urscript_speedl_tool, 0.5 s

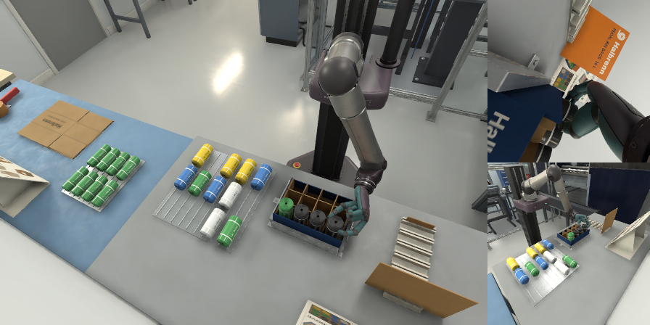R 197 861 421, -91 22 -36, 37 1 -93, 41, tips 16 19 124, 24 75 125, 7 75 125, -10 43 56, -22 42 51. Base. Camera 955, -8 78 62, 99 11 0

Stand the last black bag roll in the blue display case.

speedl(in_tool([0.002, -0.001, 0.001, 0.00, 0.00, 0.00]), a=5)
rq_move(182)
set_thumb([-0.004, -0.060, 0.020])
set_index([0.004, 0.032, 0.007])
set_middle([0.002, 0.030, 0.011])
set_ring([0.000, 0.000, 0.000])
set_little([0.000, 0.000, 0.000])
set_base([0.000, 0.000, 0.000])
